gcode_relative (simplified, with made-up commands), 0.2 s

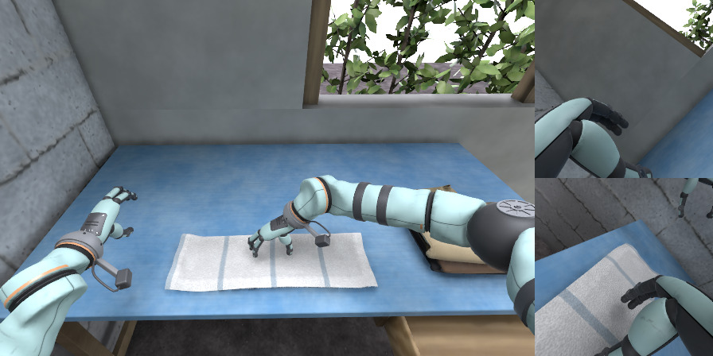R 525 -10 843, 0 0 -100, -1 100 0, 70, tips 12 -2 105, 18 80 106, 3 81 105. L 516 285 987, 71 0 -71, -71 0 -71, 54, tips 13 -6 105, 18 -73 105, 3 -73 105. Base. Head 0 31. Camera 152 1 1377, 78 0 -63, 0 -100 0

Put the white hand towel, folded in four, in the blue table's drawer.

T1 G91 G1 X0.2 Y-0.1 Z-10.0 A0.2 B0.3 C0.4 S70.0
T2 G91 G1 X-0.2 Y0.3 Z0.0 A0.0 B0.0 C0.0 S53.9
